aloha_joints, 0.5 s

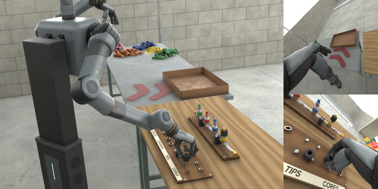R joints -58 23 9 109 -2 -27 54, 157 -536 45, 0 -1 -100, 69 -72 0, 23, tips 17 27 123, 25 67 125, 6 66 125, -13 40 61. L joints 48 66 -19 123 63 -98 51, 561 230 531, 0 0 -100, -100 0 0, 96, tips 17 13 122, 29 -106 123, 6 -107 125, -18 -107 121. Torso joints 875. Base. Camera -1036 -1279 841, 73 59 -34, 61 -79 -7
[0.840, 1.160, -0.340, 2.152, 1.103, -1.702, 0.895, 1.00, 0.017, 0.013, 0.122, 0.029, -0.106, 0.123, 0.006, -0.107, 0.125, -0.018, -0.107, 0.121, -1.014, 0.406, 0.161, 1.901, -0.028, -0.471, 0.940, 0.24, 0.017, 0.027, 0.123, 0.025, 0.067, 0.125, 0.006, 0.066, 0.125, -0.013, 0.040, 0.061, 0.875, 0.000, 0.000, 0.000]

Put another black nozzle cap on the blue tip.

[0.840, 1.160, -0.340, 2.152, 1.103, -1.703, 0.896, 1.00, 0.017, 0.013, 0.122, 0.029, -0.106, 0.123, 0.006, -0.107, 0.125, -0.018, -0.107, 0.121, -1.052, 0.425, 0.172, 1.959, -0.005, -0.495, 0.943, 0.08, 0.018, 0.042, 0.119, 0.024, 0.058, 0.123, 0.006, 0.058, 0.122, -0.013, 0.041, 0.058, 0.875, 0.000, 0.000, 0.000]
